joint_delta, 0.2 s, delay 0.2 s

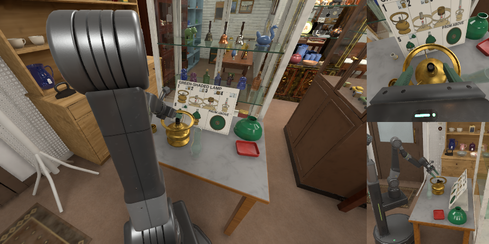R joints 7 18 114 -72 35 -75, 505 -201 209, 41 -60 -68, -82 -57 1, 78. Torso joints 330. Camera -89 -31 643, 73 -28 -62, -36 -93 0

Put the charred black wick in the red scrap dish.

R520495514468478514500
